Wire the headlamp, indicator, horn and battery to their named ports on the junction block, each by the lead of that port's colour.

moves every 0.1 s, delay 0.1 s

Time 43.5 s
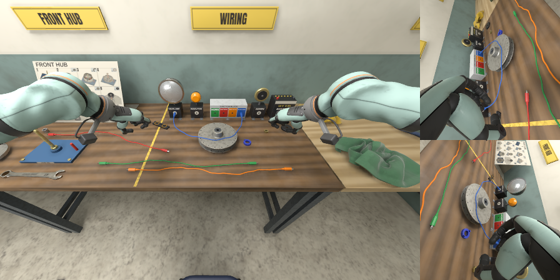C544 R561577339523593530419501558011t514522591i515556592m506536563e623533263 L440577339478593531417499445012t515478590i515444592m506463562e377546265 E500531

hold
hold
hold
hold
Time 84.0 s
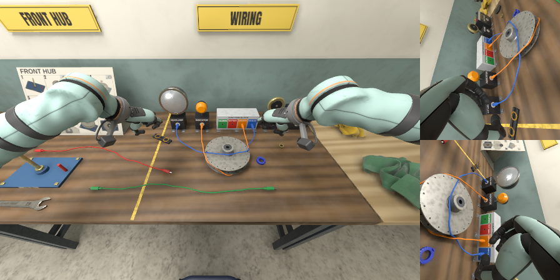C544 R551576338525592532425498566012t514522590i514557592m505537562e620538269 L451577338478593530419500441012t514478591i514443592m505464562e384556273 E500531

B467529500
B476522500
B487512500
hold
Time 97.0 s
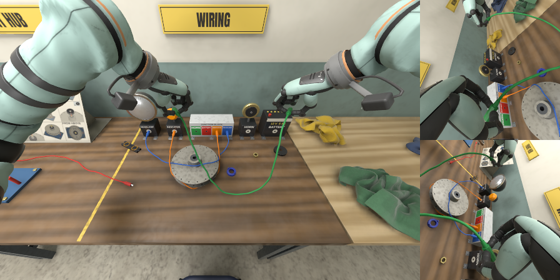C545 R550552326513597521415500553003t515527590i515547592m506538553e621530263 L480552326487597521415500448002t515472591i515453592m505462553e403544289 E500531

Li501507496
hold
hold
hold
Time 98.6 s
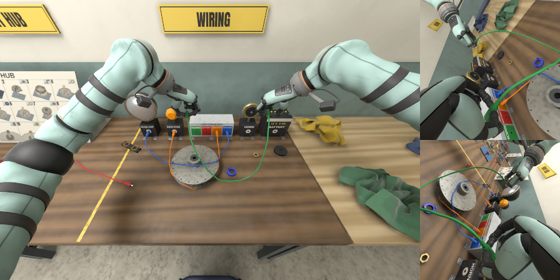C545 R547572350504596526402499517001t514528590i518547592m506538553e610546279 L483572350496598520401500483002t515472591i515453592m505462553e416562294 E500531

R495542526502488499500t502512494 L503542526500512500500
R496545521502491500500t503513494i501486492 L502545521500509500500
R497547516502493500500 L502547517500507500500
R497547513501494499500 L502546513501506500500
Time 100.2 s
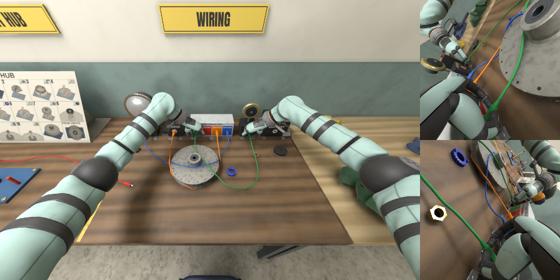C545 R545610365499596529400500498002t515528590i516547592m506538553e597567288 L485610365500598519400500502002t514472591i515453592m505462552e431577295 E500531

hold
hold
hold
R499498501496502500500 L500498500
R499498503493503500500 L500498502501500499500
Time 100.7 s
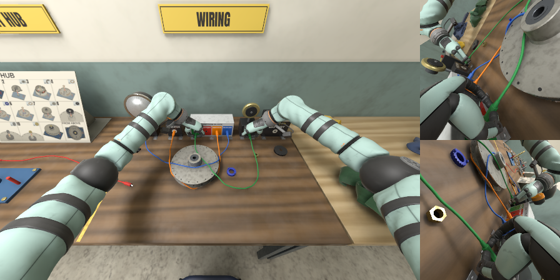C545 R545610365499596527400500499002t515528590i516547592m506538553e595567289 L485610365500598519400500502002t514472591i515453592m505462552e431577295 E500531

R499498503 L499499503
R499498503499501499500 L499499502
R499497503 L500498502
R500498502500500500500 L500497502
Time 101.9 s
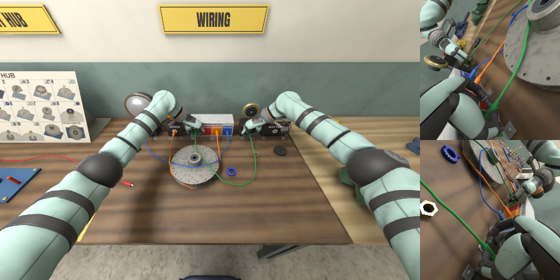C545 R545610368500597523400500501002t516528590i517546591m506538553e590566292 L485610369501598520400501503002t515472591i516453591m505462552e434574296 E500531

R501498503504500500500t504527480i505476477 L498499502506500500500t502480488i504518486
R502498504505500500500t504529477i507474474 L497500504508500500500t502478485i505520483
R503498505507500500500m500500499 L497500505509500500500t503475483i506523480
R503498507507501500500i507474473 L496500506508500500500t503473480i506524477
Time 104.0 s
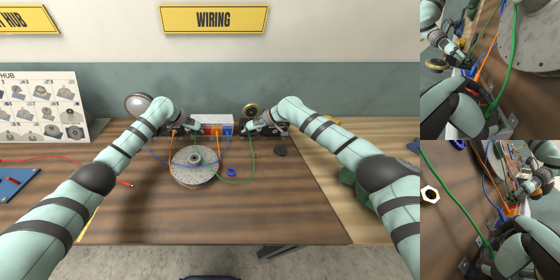C545 R545610370500593537400500501002t517530590i516551594m506538552e595568288 L484610370501593537400500503003t517471591i516449593m505462553e428580293 E500531

R499495499t500495499i499505498m500500502 L499495498t500506499i499495499m500500501
R499490497t498493500i498507498m500499505 L500490497t499507500i498493499m500501504
R499485494500501500500t498494501i499505499m500498506 L500485494t498505500i498495499m500502506
R497477489500502500500m500499506 L498477489500499500500t498502501i499498500m500501506
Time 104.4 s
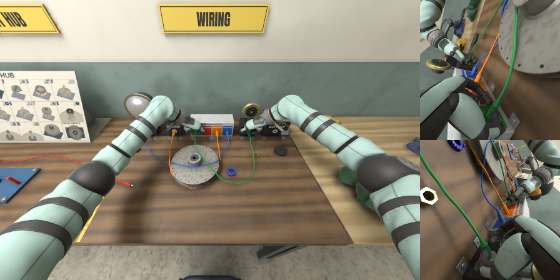C545 R545608370500593537400500501010t517524589i514556591m506537555e597566288 L484608370501593537400500503011t516477590i515444592m505463555e427579293 E500531

R495469484500503500500t498499501i500499500m500500505 L496470484500497500500m500500505
R491466477500506500500 L494466477500495500500i500501500m500500504
R486467471500509500500m500500502e518478491 L491466471500492500500
R482470467500512500500 L488470467500490499500
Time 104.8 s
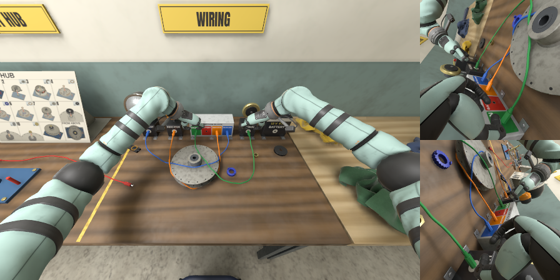C545 R542595362504593537400500509011t514522590i514556591m506536561e605558284 L482595362498593538400500496012t515478591i514443592m505464562e417577291 E500531

R479474466499514501500m500500501 L486476466500488499500e474498489
R476478471499515501500 L484480470499487500500
R474482476500516500500 L482483476499486500500
R472486480500516500500 L482486480499486500500
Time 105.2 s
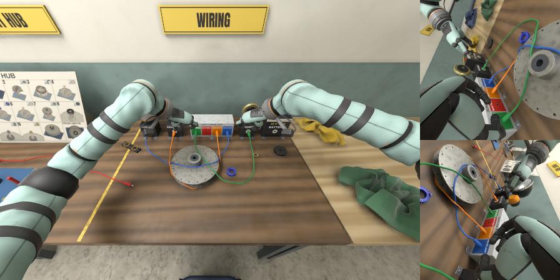C544 R533585349512593536405500530011t514522590i514556591m506536562e607549283 L476585349491592537403500478012t515478591i514443592m505464562e405575287 E500531

R472487483500516501500 L482487483499486500500
R472488485499516501500 L482488486500486500500
R472488487499517500500 L482488487500487500500
R473489489500516500500 L481489488499487500500
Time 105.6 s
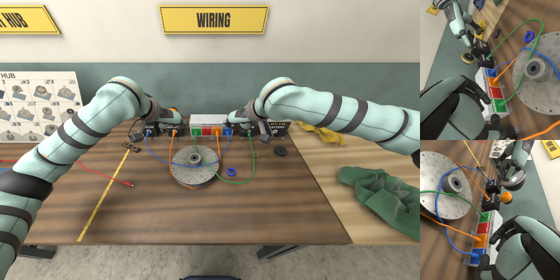C545 R521580342520593532415500553011t514522590i514556591m506536562e598543288 L468580342484592534410500457012t515478591i514443592m505464562e397570283 E500531

R474490490500515500500 L482491490500487500500
R479492492500513500500 L486492493500489500500
R485494494500509500500 L490494495500492500500
R492496496500505501500 L496496497
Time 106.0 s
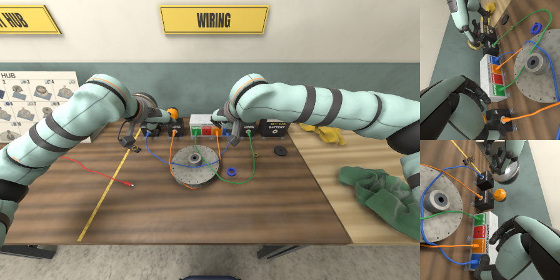C545 R511577338527593527428500570011t514522590i514556591m506536562e588537293 L461577338478593531419501442012t515478591i514443592m505464562e392566280 E500531

hold
hold
hold
hold
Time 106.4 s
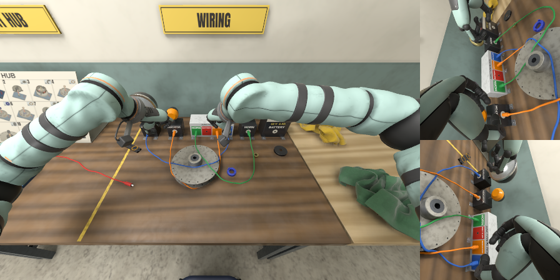C545 R510576338527593526430500572011t514522590i514556591m506536562e587537293 L460577338478593530420500440012t515478591i514443592m505464562e392565280 E500531

hold
R501499499
L501499499
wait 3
B500504500
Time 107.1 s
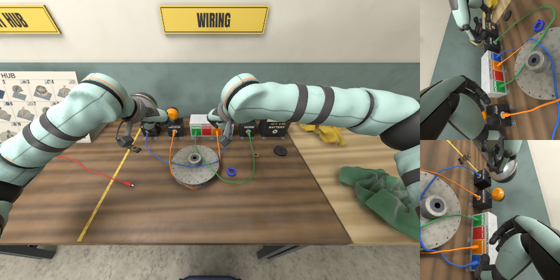C545 R510577338526593526430500572011t514522590i514556591m506536562e587537293 L460577338478593530420500440012t515478591i514443592m505464562e392565280 E500531

B498514500
B496528500
B494542500
B493551500
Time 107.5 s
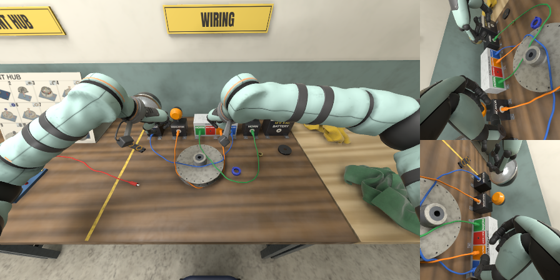C545 R509577338526593526430499572011t514522590i514556591m506536562e584537293 L459576338477592530420500440012t515478591i514443592m505464562e389565279 E500531

B492556500
B492556500
R503499500500500500500 B493550500
R504499499 B494541500
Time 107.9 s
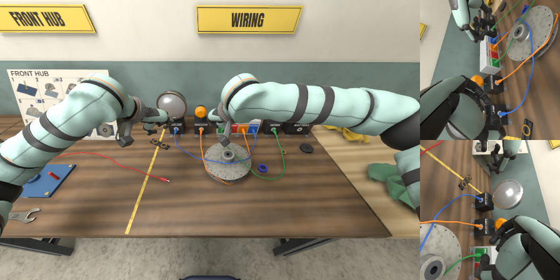C544 R510577338527593526430500572011t514522590i514556591m506536562e589537294 L460577338478593531420501440012t515478591i514443592m505464562e394565280 E500531

B495529500
B498514500
hold
hold
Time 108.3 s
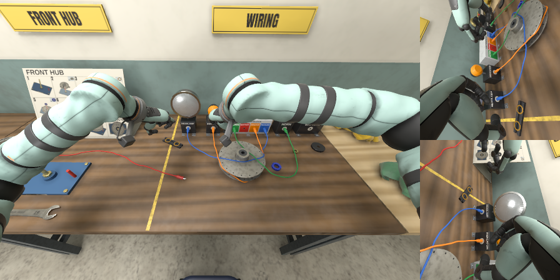C544 R511577338527593526430500572011t514522590i514556591m506536562e590537294 L461577338478593531420501440012t515478591i514443592m505464562e394565281 E500531

hold
hold
R496497498
hold
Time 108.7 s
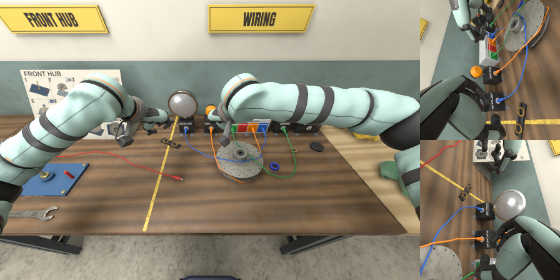C545 R510577338527593526430500572011t514522590i514556591m506536562e587537293 L460577338478593531420501440012t515478591i514443592m505464562e392565280 E500531

hold
hold
hold
Re499517503
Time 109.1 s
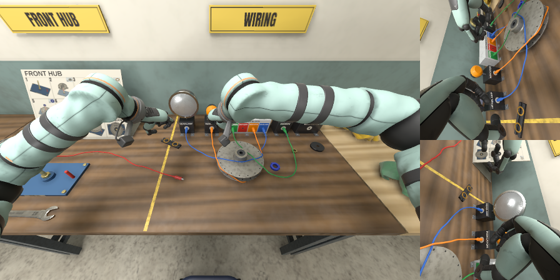C545 R510577338527593526430500572011t514522590i514556591m506536562e587537293 L460577338478593530420500440012t515478591i514443592m505464562e392565280 E500531

Re497529505
R500499499e495532505
R498499498500502500500t500499500i500502500e492524504 L499498499500499500500t500501500i500499500
R494500495500506500500 L495498499500497500500
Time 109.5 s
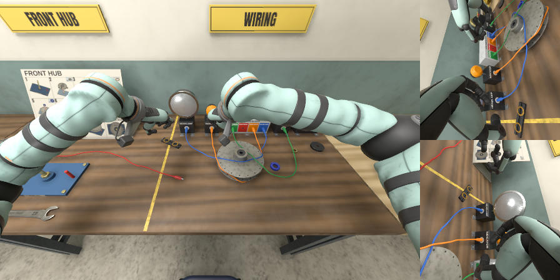C545 R509577338527593525432500573012t514522590i514557591m506536562e585549295 L459577338477593530421500439012t515478591i514443592m505464562e392565279 E500531

R487500491500510500500i500501500 L490499498500495500500
R481501489500513500500 L486500497500493500500
R478502488501516500500 L483500498500491500500
R477503487501517500500 L482500499500490500500
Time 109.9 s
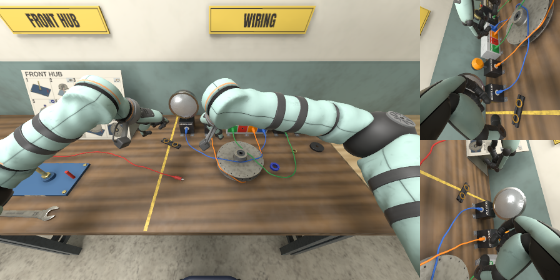C544 R502578334531593520446500584013t514522590i514558591m506536562e575544298 L454578338475593528427500432013t514478591i514442592m505464562e389564277 E500531

R477504487500517500500 L481500499500489500500
R478504487500517500500 L481500498500489500500
R479506487500518500500 L480500497500488501500
R479508487500518500500 L478500498500488501500
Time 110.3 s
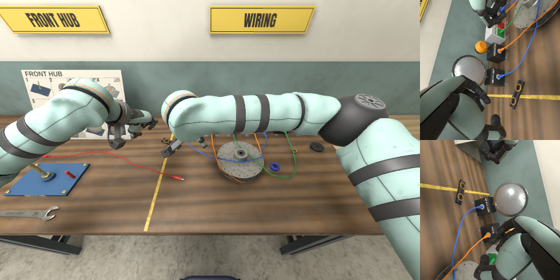C544 R492581329536593511471500596013t514522590i514557591m506536562e558537299 L444578337470593523440500420013t514478591i514442592m505464562e385562273 E500531

R479509487500517500500 L476500498500487500500
R479511488500517501500 L474500498500485500500
R479515488501517501500 L473501498500484500500e493498491
R481519488501516500500 L471501499500484501500
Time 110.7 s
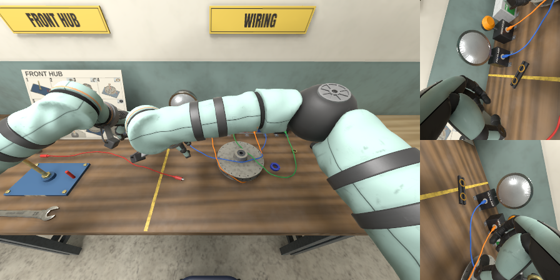C544 R483587323538593501498500600013t514522590i514557591m506536562e541533296 L432579337466593515459500409013t514478591i514442592m505464562e380559268 E500531

R482522489500516500500 L469501499500483501500
R484525490500515501500 L469500498500483500500
R487528491500513501500e473521492 L470500497500483500500
R490528493500511501500e478527494 L472501498500484501500
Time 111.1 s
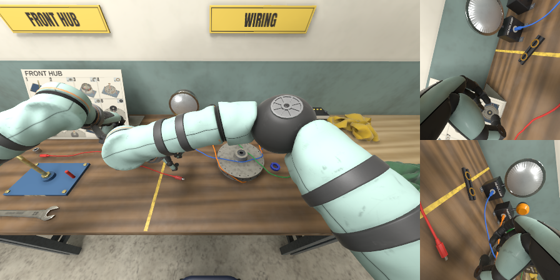C544 R475599319537593492521500598013t514522590i514557591m506536562e527538292 L418580336463593506484500401013t514478591i514442592m505464562e377556262 E500531

R493525495500508500500e484529495 L477501499500487501500
R496520496500506500500e490527496 L484499499500491500500
R498512497e495520498 L490498498500494500500
R500504498501501501500
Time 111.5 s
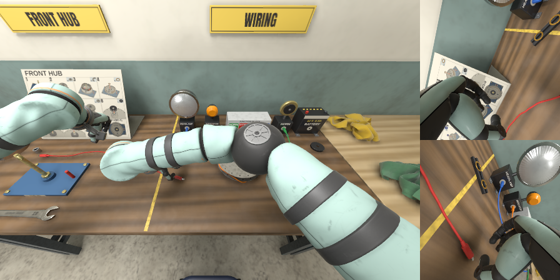C545 R472608317536592488530500595013t514522590i514557591m506536562e522548290 L410581336463593500499500400013t514478591i514442592m505464562e376554260 E500531

hold
hold
hold
R501505499
R500512499500499500500
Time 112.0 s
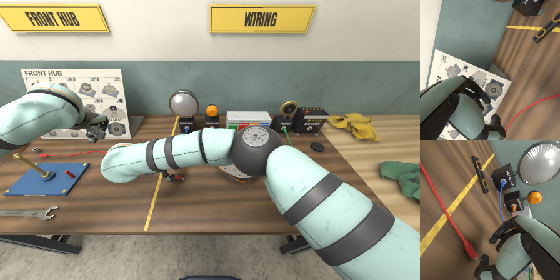C545 R472609317536593489530500595013t514522590i514557591m506536562e522549290 L410581336463593500500500400013t514478591i514442592m505464562e375554260 E500531

R500515499
R501515499500499500500
R502512498
R501507498
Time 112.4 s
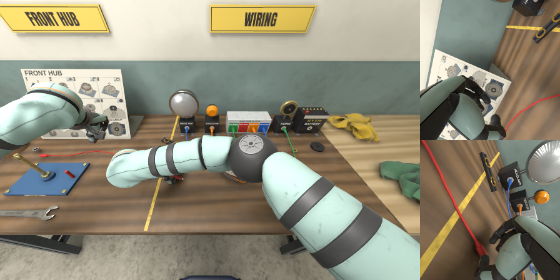C545 R472616317536593489529500596013t514522590i514557591m506536562e521554290 L410581336463593500500500400013t514478591i514442592m505464562e375554260 E500531

R501503499 L501498499
hold
hold
Rt500502500i500498500
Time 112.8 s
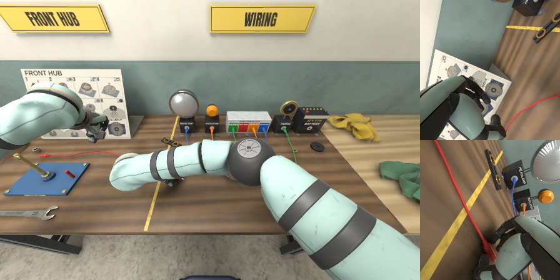C545 R472618317536593489529500596012t514522590i514557591m506536562e521555289 L410581336463593500500500400013t514478591i514442592m505464562e375554260 E500531

Rt500505500i500495500
hold
Ri500495500
Ri500495500
Ri500495500
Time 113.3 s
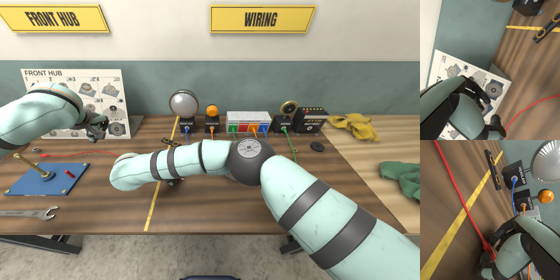C545 R472618317536593489529500596005t514527590i515551592m506536562e521555289 L410581336463593500500500400013t514478591i514442592m505464562e375554260 E500531

Rt500502500i500495500
Ri500495500
Rt500499500i500499500
Rt501501499i501498498m500500499
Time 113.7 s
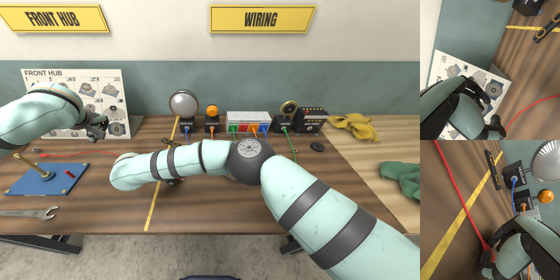C545 R472618317536593489529500596003t514527591i515548592m506536562e521555289 L410581336463593500500500400013t514478591i514442592m505464562e375554260 E500531

Rt501504498i501496497m500500497
Rt501506497i501495497
Rm500500497
Rt501506498i501494498m500500497
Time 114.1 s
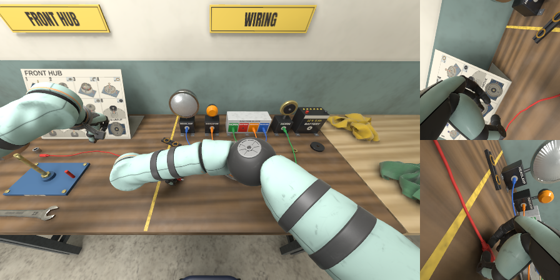C545 R472618317536593489529500596002t515527590i516548591m506536559e521555289 L410581336463593500500500400013t514478591i514442592m505464562e375554260 E500531

hold
Ri501494497m500500497
hold
R501498499t500508496i501493496m500500497
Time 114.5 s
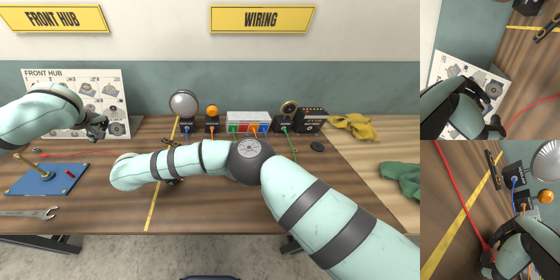C545 R472618317536593489529500596002t515527590i516547592m506537556e521555289 L410581336463593500500500400013t514478591i514442592m505464562e375554260 E500531

R503492499t501513494i502489493
R505485499t502514493i503487492m500501498
R508475498t502515493 L503498499
R512466498t502513494i502488493m500501499 L504498499
